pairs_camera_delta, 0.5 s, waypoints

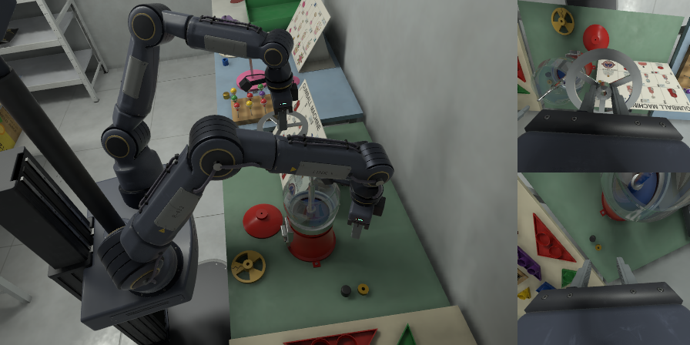R 247 129 857, 9 65 75, 36 -73 58, 47. L 66 -142 968, 10 65 75, -10 -74 66, 27. Base. Camera 1050, -10 -65 -75

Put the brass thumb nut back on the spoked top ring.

R: position x=+37 y=+98 z=+62 rotation rx=-3.1 ry=-18.9 rz=-22.3 | L: position x=+50 y=+63 z=-93 rotation rx=+0.0 ry=+0.2 rz=-0.1 grip=-27 | base forward=+0 left=+0 turn_left=+0.0
